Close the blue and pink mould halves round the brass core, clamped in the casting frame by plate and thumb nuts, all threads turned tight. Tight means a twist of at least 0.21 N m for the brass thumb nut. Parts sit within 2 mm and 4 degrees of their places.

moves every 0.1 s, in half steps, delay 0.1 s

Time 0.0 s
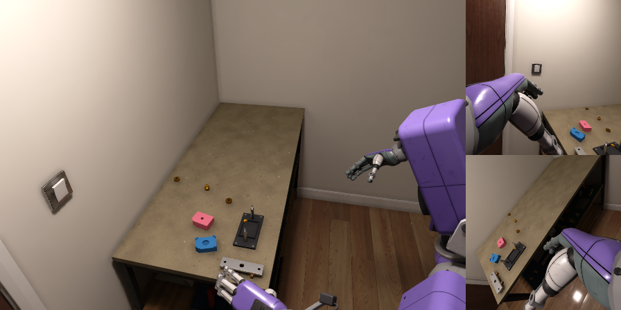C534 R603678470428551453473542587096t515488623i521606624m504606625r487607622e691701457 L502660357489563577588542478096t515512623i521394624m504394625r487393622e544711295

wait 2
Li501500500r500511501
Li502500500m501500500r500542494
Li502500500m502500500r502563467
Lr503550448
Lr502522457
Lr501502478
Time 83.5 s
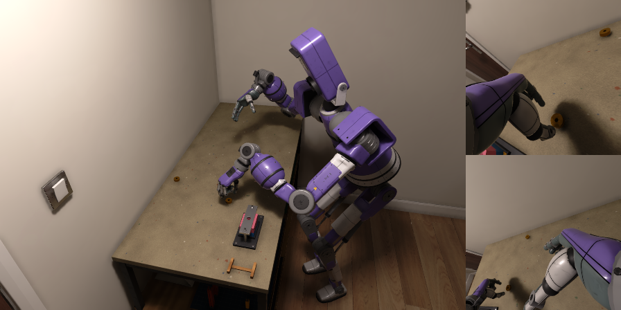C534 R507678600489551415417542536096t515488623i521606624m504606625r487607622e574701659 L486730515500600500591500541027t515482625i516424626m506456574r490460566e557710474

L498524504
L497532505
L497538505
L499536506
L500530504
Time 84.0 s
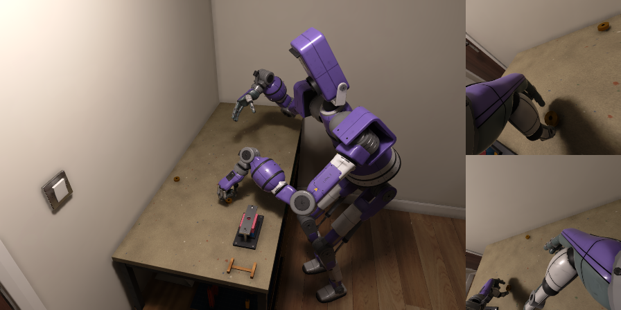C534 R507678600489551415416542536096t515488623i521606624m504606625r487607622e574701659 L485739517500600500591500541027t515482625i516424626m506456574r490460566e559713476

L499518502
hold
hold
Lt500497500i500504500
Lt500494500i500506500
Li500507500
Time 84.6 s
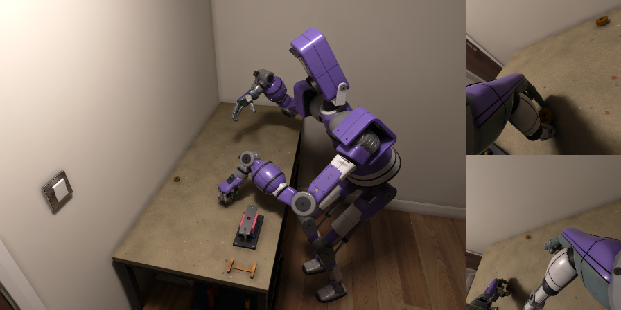C534 R507678600489551415416542536096t515488623i521606624m504606625r487607622e574701659 L485741517500600500591500541025t515481625i515425626m506456574r490460566e560714476

Lt500495500i500507500
Lt500495500i500508500
Li500508499
Lt499495500i500509499
Lt500495499i501509498
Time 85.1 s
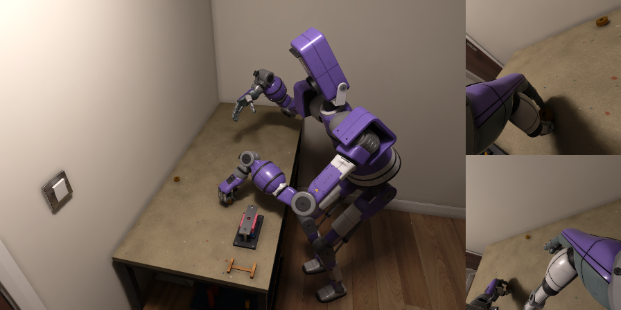C534 R507678600489551415416542536096t515488623i521606624m504606625r487607622e574701659 L485741517500600500591500541015t515474625i515433626m506456574r490460566e560714476

Lt501482494i503521493m500500498r500500498
Lt503470488i505531487m500500497r500500497
Lt503466486i506534485m500500497r500500497
L502496501m500500497r500500497
L502488501t504468487i504534484m500500497r500500497
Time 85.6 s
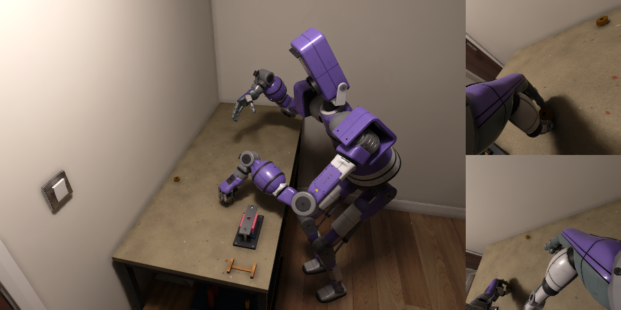C534 R507678600489551415416542536096t515488623i521606624m504606625r487607622e574701659 L485741517500600500591500541011t514471624i517435626m506456571r490460563e560714476

L500470500m500500497r500500497
L500454496500500504500m500500497r500500497
L507436477499496515500e501486471
L517424453499492529500m500500497r500499497e518490446
L525422432499490542500
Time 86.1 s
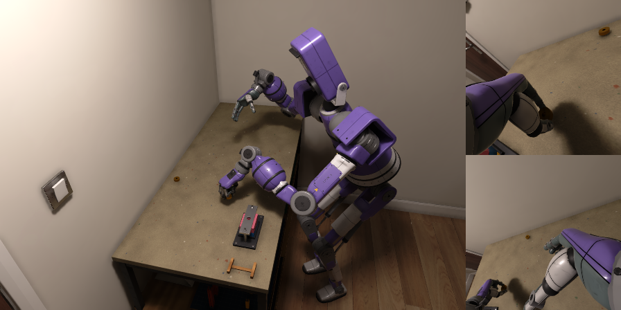C534 R506678601489551415416542536096t515488623i521606624m504606625r487607622e574701659 L486727512488599499589511543011t516472624i515435625m506456566r490459558e560711470

L528426420500486549500i506533485m500500497
L530430412500484545500m500499498r500499499
L532438404500484536500e564490425
L530460394502482514500e557480430
L527480386504480491500r499499499e544472439
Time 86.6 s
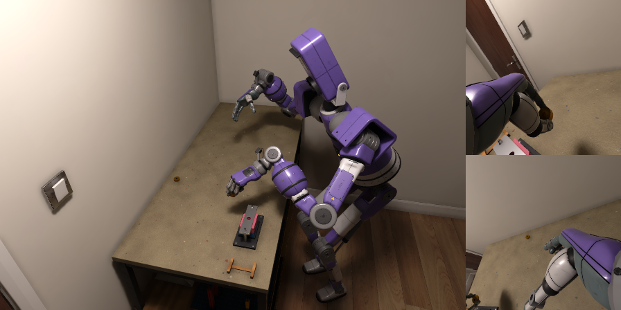C534 R507678601489551414416542535096t515488623i521606624m504606625r487607622e575701659 L493710490456590496575539554012t516472624i516435626m506455563r490458556e577709450

L522502393506482470500e522468455
L519518404509484455500e504468470
L515526416509486451500
L511528428507488454500
L508532453504492469500
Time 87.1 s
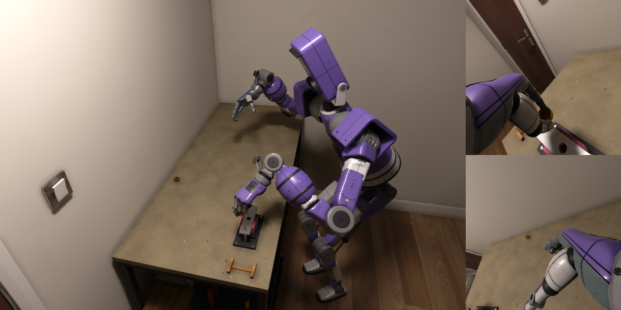C534 R507678600489551415416542536096t515488623i521606624m504606625r487607622e574701659 L500713464488599498574510567012t516472624i516435626m506455563r489457555e579702443

L504536473502494483500
L503526490
hold
L500500500500500500500
hold
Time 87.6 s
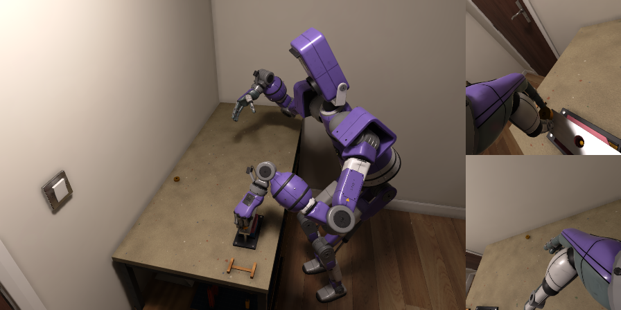C534 R507678600489551415416542536096t515488623i521606624m504606625r487607622e574701659 L501719459500600500572500570012t516472624i516435626m506455563r489457555e579702442

hold
hold
L501500503
L501510503
L502518501
L501514498
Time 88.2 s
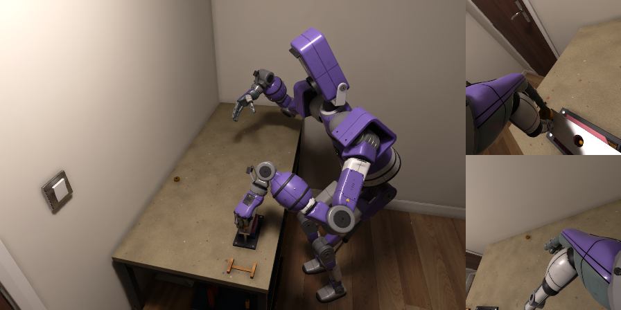C534 R507678600489551415416542536096t515488623i521606624m504606625r487607622e574701659 L501721459500600500572500570012t516472624i516435626m506455563r489457555e580703443

L500506500
hold
Lt504467486
L500500500500508500500
L500500500500544500500
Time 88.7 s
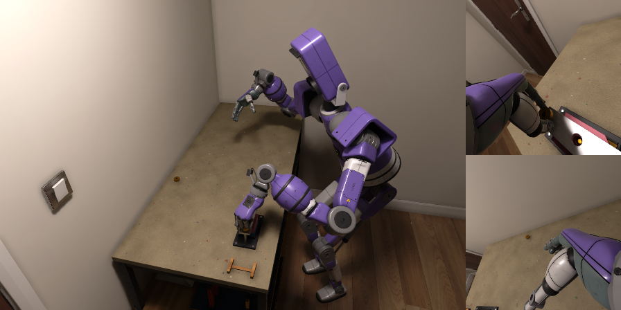C534 R507678600489551415416542536096t515488623i521606624m504606625r487607622e574701659 L501722459500600500572500569012t516472624i516435626m506455563r489457555e581703442

L499500502500582500500
L499500502500598500500
L499500502503600499500
L499502502503602499500
L499500502502600501500
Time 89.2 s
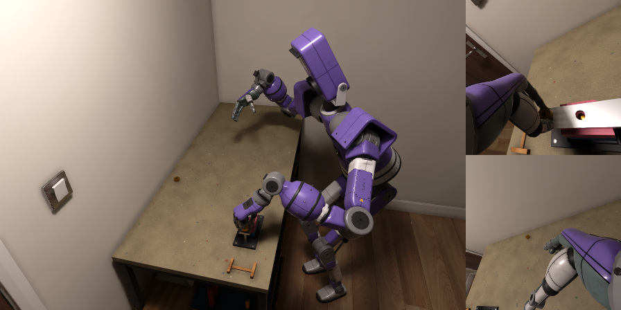C534 R507678600489551415416542536096t515488623i521606624m504606625r487607622e574701659 L501722459501600499600499497012t516472624i516435626m506455563r489457555e592696433

L499500502502600501500
L499500502502602501500
L501500503500602500500
L500500504500598500500
L500500504500562500500
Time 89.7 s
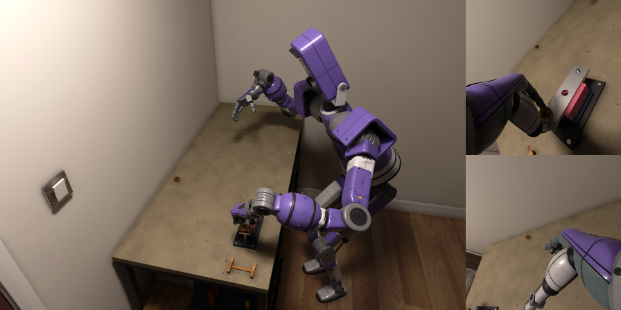C534 R507678600489551415417542536096t515488623i521606624m504606625r487607622e574701659 L501722459500600500557500418012t517472624i516436626m506455563r489457555e581693435

L500500504501524498500
hold
hold
L500500504498500499500t501474491i504524490
L499500506t500491498i501509498
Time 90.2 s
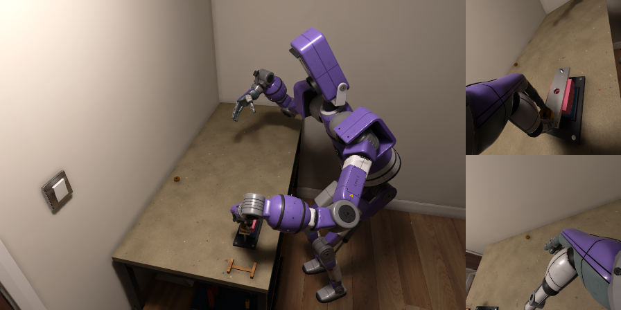C534 R507678600489551415416542536096t515488623i521606624m504606625r487607622e574701659 L501722459500600501541501409012t518472624i516436625m506455563r489457555e578692437

Lt500501500i499500500
Li498498500
L499502506t501500500i499497500
L496502509t501500500i499497500
L482500513498492499500t501502499i499494500m500500502r500501502
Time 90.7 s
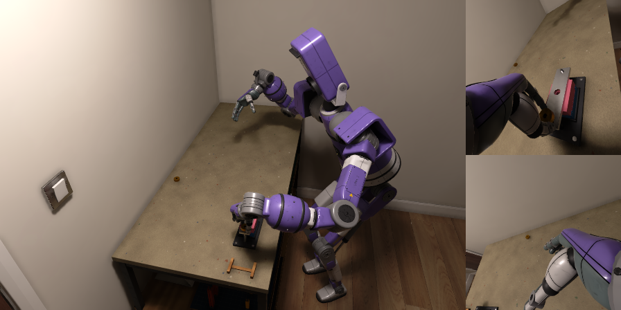C534 R507678600489551415416542536096t515488623i521606624m504606625r487607622e574701659 L500722460499600500541500409021t517480625i516434626m506455563r489457555e578692437

L468500515498484499500t499504499i499491500m500501505r500501505
L465500521500480500500t497500499m500500506r501503506
L471500526500480500500t497495499m500500506r501502506
L484500532500480500500t499490499m500500505r500501505
L497500537500480500500t502489499m500501504r500500504
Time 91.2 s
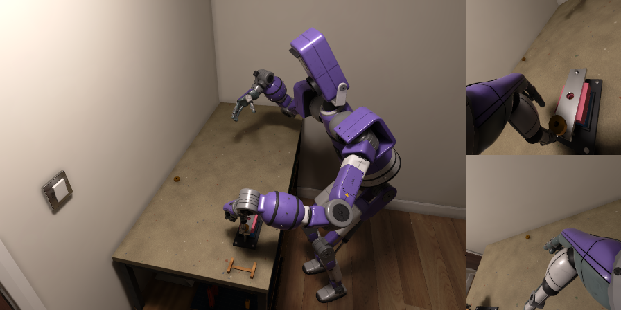C534 R506678600489551415417542536096t515488623i521606624m504606625r487607622e574701659 L493722464500600500554500416034t511489624i515425626m506456570r490460563e574693440

L516500530500480500500t506490500m500501503
L530502517499478497500t507494500
L531504495499478497500t506499501
L526502479500480500500t503502501
L516500472500480500500t501504501
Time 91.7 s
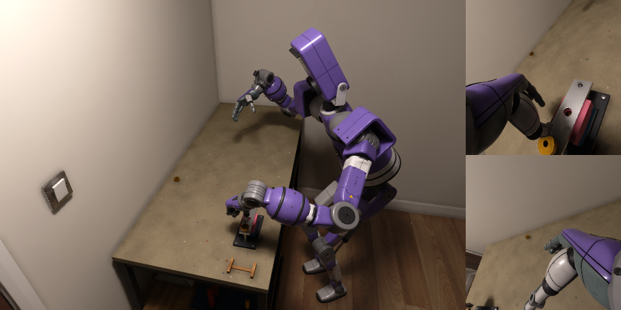C534 R507678601489551415416542536096t515488623i521606624m504606625r487607622e574701659 L499722467500600500570500428019t519474623i515425626m506457574r490460566e583695436

L506502465500480500500t498507501
L494502463500480500500t496508501
L481502466500480500500t493509501
L468502475498480499500t490506500
L461500489499480502500t489500499
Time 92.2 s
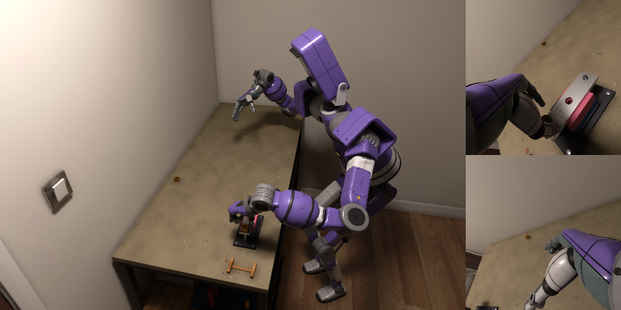C534 R507678600489551415416542536096t515488623i521606624m504606625r487607622e574701659 L497722460501600500582500443034t520489625i515425626m506457574r490460566e585694435

L463500506499482502500t491494499
L469500518500482500500t495490499
L481498529500480500500t500489500
L498500535500480500500t504490500
L518500527500480500500t507493500e517502493
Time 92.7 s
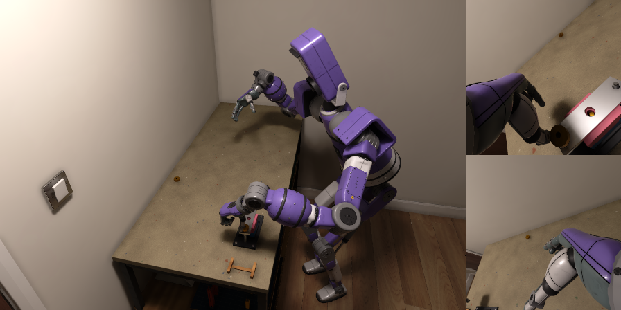C534 R506678600489551415417542536096t515488623i521606624m504606625r487607622e574701659 L490722463500600500590500457027t506482623i515425626m506457574r490460566e581696438

L530502515500480500500t508498501
L533502496500480500500t508503501
L529504481500480500500t506507502
L521504470498480499500t503510502
L512504463498480499500t499512502
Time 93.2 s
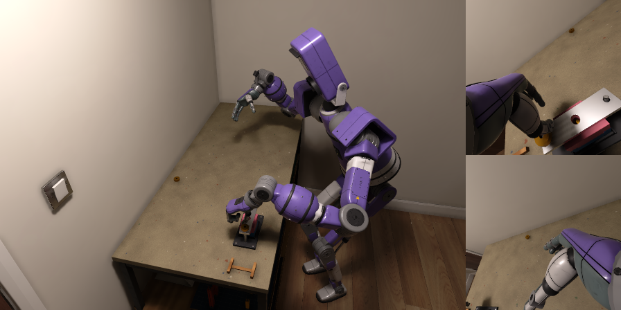C534 R507678601489551415416542536096t515488623i521606624m504606625r487607622e574701659 L497722464499600500596501474017t521473623i515425626m506457574r490460566e588695434

L496504462500480500500t495511501
L485502463500480500500t491508500
L473500473498480499500t490501499
L465500485498480499500t490495499
L465500503500480500500t494491499
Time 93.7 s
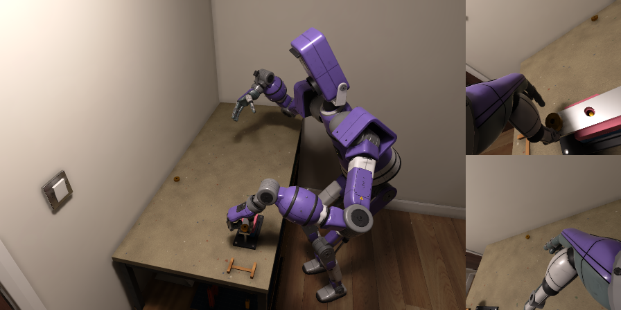C534 R507678600489551415416542536096t515488623i521606624m504606625r487607622e574701659 L495722456500600500600500492037t515493624i515425626m506457574r490460566e587696435

L469498518499480502500t499489500
L484498528499480502500t504488500
L501500534500480500500t508490500
L519502529500480500500t510496501
L532504516500478500500t510502501
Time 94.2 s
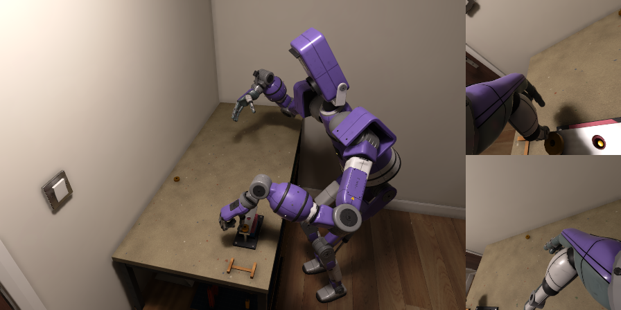C534 R506678601489551415417542536096t515488623i521606624m504606625r487607622e574701659 L491722461499600500599501512017t511473623i515425626m506457574r490460566e582698438

L537504498500478500500t507507502
L532504485499480497500t503510502
L524502474499480497500t499512502
L515502465500480500500t495511501
L502502461500480500500t492507500
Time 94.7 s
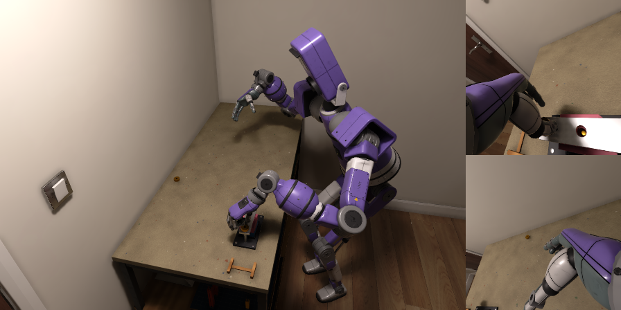C534 R507678601489551415417542536096t515488623i521606624m504606625r487607622e574701659 L498722459500600500596500529027t524482625i515425626m506457574r490460566e587699436

L487502464498480499500t491501500
L474500471498480499500t492496499
L468500484500480500500t495491499
L468498502499480502500t499488499
L473498518499480502500t504488500
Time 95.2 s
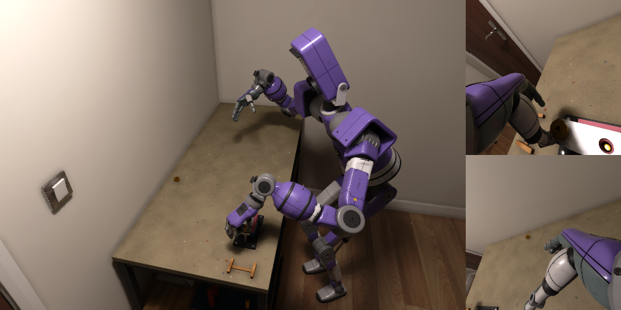C534 R507678600489551415416542536096t515488623i521606624m504606625r487607622e574701659 L493723452500600500588500547032t506487623i515425626m506457574r490460566e582699439

L487500531500480500500t508490501
L505502536500478500500t511496501
L521502530498478499500t510502501
L530504517498480499500t507508502
L535502502500480500500t503511502e512502495
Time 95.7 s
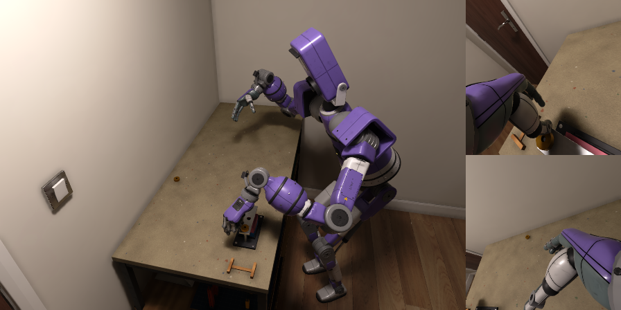C534 R506678601489551415417542536096t515488623i521606624m504606625r487607622e574701659 L494722458499600500578501563016t520471623i515425626m506457574r490460566e578702443

L534502490501482498500t499512502
L523502489499488497500t495511501
Lt492507500
Lt492503500
L498500499500500500500t495500499
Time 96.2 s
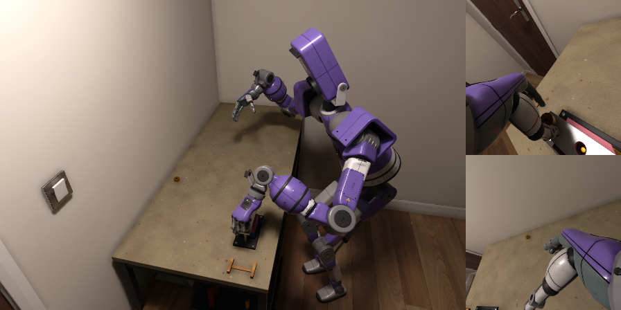C534 R507678600489551415416542536096t515488623i521606624m504606625r487607622e574701659 L499723457500600500572500569031t517486625i515425626m506457574r490460566e580702442

L501500498t498497500
L504500488t500495500
L505500476t500495500
L498500468t500494500
L487500467t499491499
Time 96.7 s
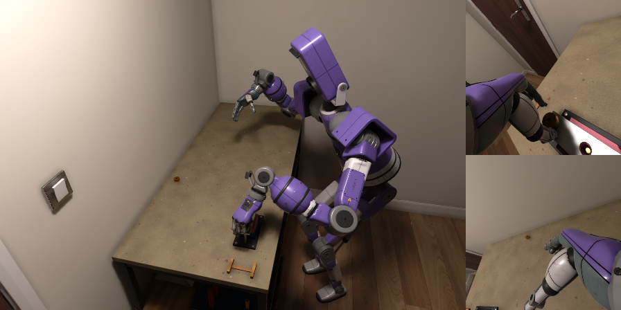C534 R507678601489551415416542536096t515488623i521606624m504606625r487607622e574701659 L500723453500600500572500569033t515489625i515425626m506457574r490460566e582701440

L473500473t500489499
L464498487t503489499
L461498507t505491499
L469500527t504497500
L489500535t502502500
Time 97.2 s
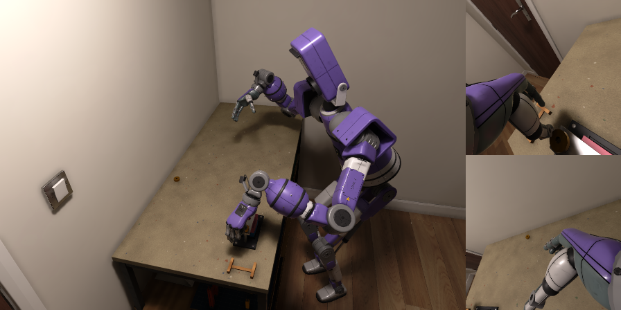C534 R506678600489551415417542536096t515488623i521606624m504606625r487607622e574701659 L492723452501600500572500569021t515477624i515425626m506457574r490460566e576701443

L507500535t500504501
L522502529t499506501
L529502519t499510501
L534502504t497511501
L535502493t494512501
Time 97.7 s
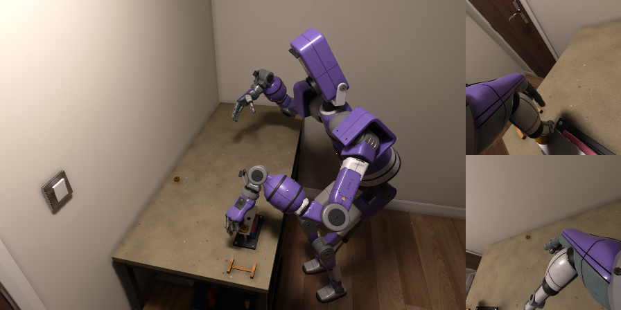C534 R506678601489551415417542536096t515488623i521606624m504606625r487607622e574701659 L495722458500600500572500569020t520476624i515425626m506457574r490460566e577703444

L529502496t492508501
L520504505t493503500
L511502510t499498500
L505502507t502495500
L503500504
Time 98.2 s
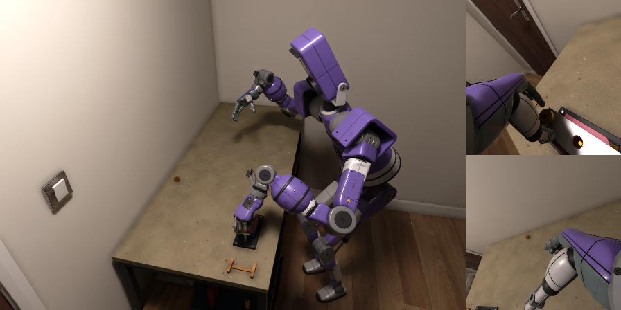C534 R507678600489551415416542536096t515488623i521606624m504606625r487607622e574701659 L501723459500600500572500569031t513486625i515425626m506457574r490460566e581703442

L502500501
hold
hold
Lt500494500i499506500
hold
L501500498t500494500i500506500
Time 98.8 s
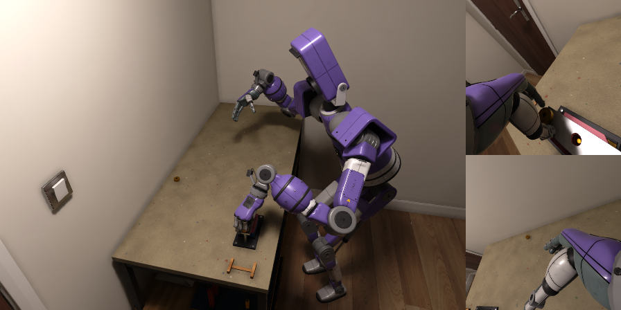C534 R507678600489551415416542536096t515488623i521606624m504606625r487607622e574701659 L501723459500600500572500569021t515478625i515429626m506457574r490460566e581703442

Lt500494499i500507499
Lt500494499i500507499
Lt500495500i500506500
Lt501493498i502508498
Lt502476492i504523491m500500498r500499498
Lt504462483i507536482m500500497r500500497
Lt505459480i508539479m500500497r500500497
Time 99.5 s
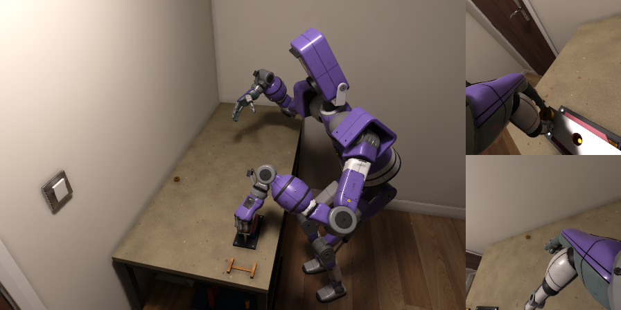C534 R507678600489551415416542536096t515488623i521606624m504606625r487607622e574701659 L502723459500600500572500569011t515472624i515435625m506457572r490459564e581703442

L498498499500508500500t505458479i508540478m500500497r500500497
L498498499500524500500m500500497r500500497e518486482
L498498499500536500500m500500497r500500497
L498500499500540500500m500500497r500499497
L498500499502540501500
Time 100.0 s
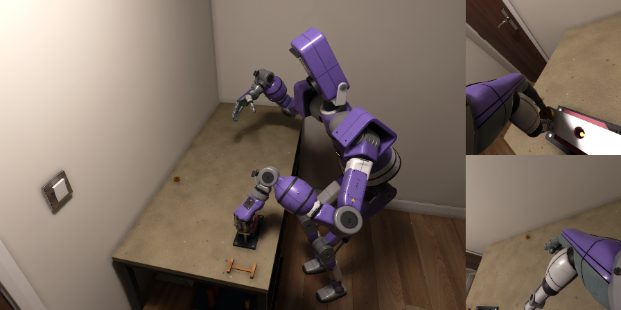C534 R507678600489551415416542536096t515488623i521606624m504606625r487607622e575701659 L502723458501600500587500548011t517471624i515435625m507456567r490459559e585701438

L497498501502542501500t503459480m500500497r500499498
L497498501499540502500
L497500501499540502500t501459480m500500497r500499498
L497498501502532501500
L496498503502516501500
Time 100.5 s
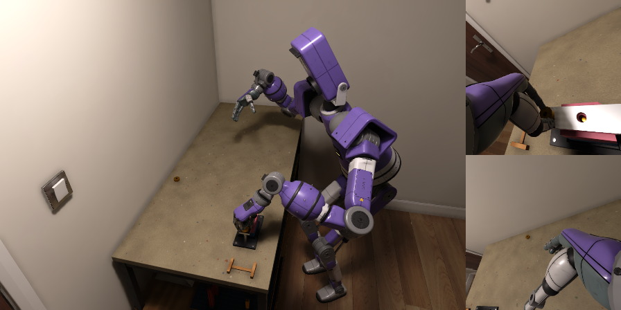C534 R507678600489551415416542536096t515488623i521606624m504606625r487607622e575701659 L502723458500600500598500520011t520471624i515435625m507456564r490458556e591697434

Lt499459480m500498499r500499499
L498498504
hold
L498500504500512500500t497459479
L498500504500528500500
L498498504500538500500
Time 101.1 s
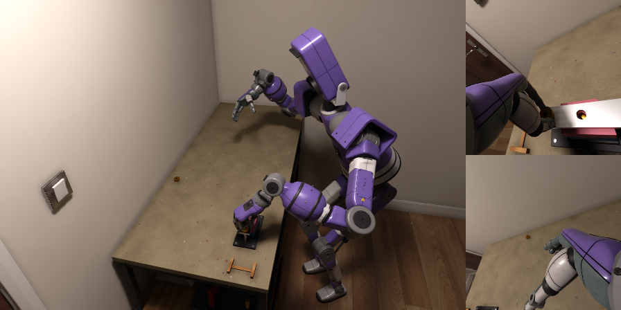C534 R507678600489551415416542536096t515488623i521606624m504606625r487607622e575701659 L502723458500600499599500513012t520471624i515435625m507455563r490457555e592697433

L498498504502540501500
L498498504502532501500t496460480i508542477
L498498504502518501500
hold
hold
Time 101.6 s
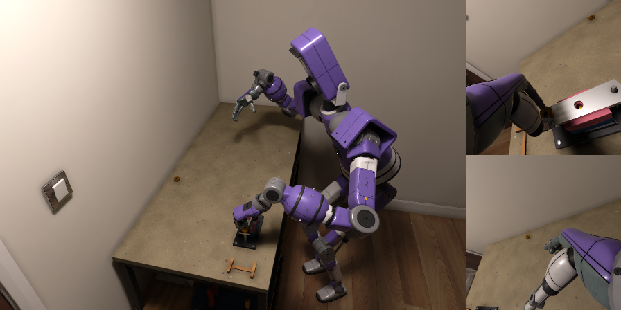C534 R507678600489551415416542536096t515488623i521606624m504606625r487607622e575701659 L501723458500600500599500489012t521471624i515435625m507455563r490457555e594695432

L497500505500520500500
L497500505500536500500t494460480
L499498506500542500500
L499498506500540500500
L499500506502526501500
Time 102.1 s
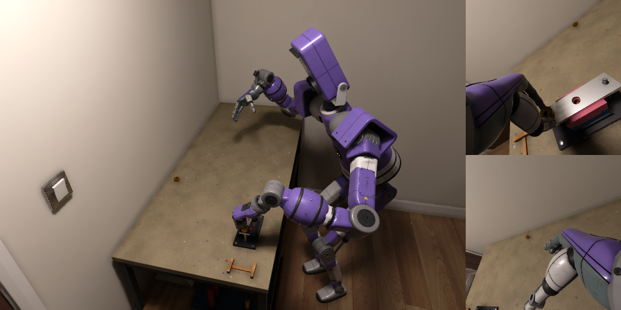C534 R507678600489551415416542536096t515488623i521606624m504606625r487607622e575701659 L501723458500600499595500467012t522471624i515435625m507455563r490457555e593694432

Lt492460479i508542476
L500498504500506500500
Lt491460480
hold
L499498506500506500500
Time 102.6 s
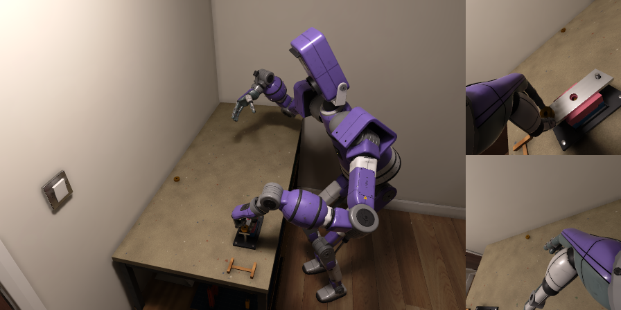C534 R507678600489551415416542536096t515488623i521606624m504606625r487607622e575701659 L501723458500600500592500461012t522471624i515435625m507455563r490457555e592694432

L499500506500520500500t490460480
L501500507500536500500
L501500507501544498500
L499498506503542499500
L494498495499526502500
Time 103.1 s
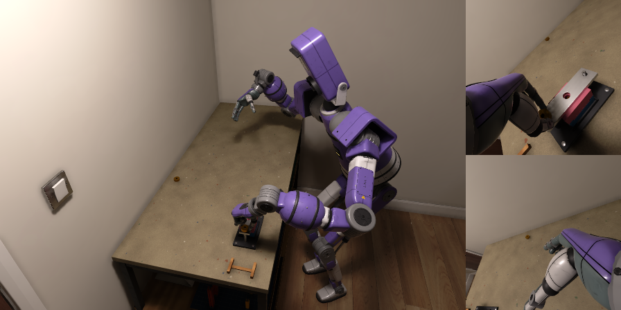C534 R507678601489551415416542536096t515488623i521606624m504606625r487607622e575701659 L502723460501600500578500438010t517470624i516437624m507455563r490457555e589693433

L493498492499510502500
Lt492461480
hold
L493498492499504502500
L491498491499518502500
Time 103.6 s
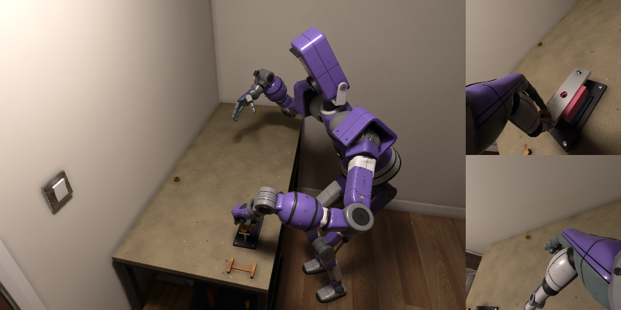C534 R507678601489551415416542536096t515488623i521606624m504606625r487607622e575701659 L502723460500600500574500433010t518470624i516436624m507455563r490457555e589693433

L488498488499532502500
L490498488499540502500
L490498488497540501500t501460480i508539479
L489498490497524501500
L486498484498508504500
